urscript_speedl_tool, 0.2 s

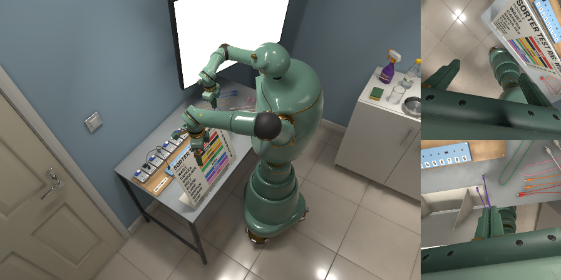R -89 1163 1214, 8 100 -4, 51 0 86, 2. L -135 988 760, 0 100 0, 3 0 100, 110. Base. Camera 1487, -7 77 64, 100 10 0

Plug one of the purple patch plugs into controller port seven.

speedl(in_tool([0.000, 0.000, 0.000, 0.00, 0.00, 0.00]), a=5) # right
rq_move(255) # right
speedl(in_tool([0.000, 0.000, 0.000, 0.00, 0.00, 0.00]), a=5) # left
rq_move(0) # left
set_base([0.000, 0.000, 0.00])
